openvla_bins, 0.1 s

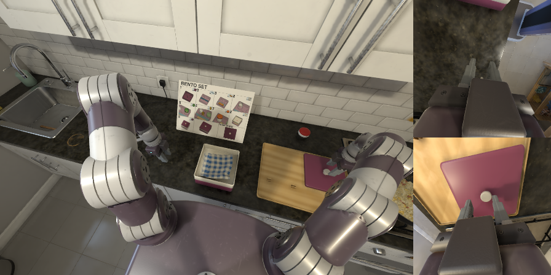R 604 151 803, 0 58 81, 28 -78 56, 46. L -191 88 783, 20 61 76, -25 79 -56, 30. Base. Camera 828, 0 -59 -81

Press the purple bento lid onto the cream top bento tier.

128 128 129 128 128 128 125 128 128 128 128 128 128 82 128 128 128
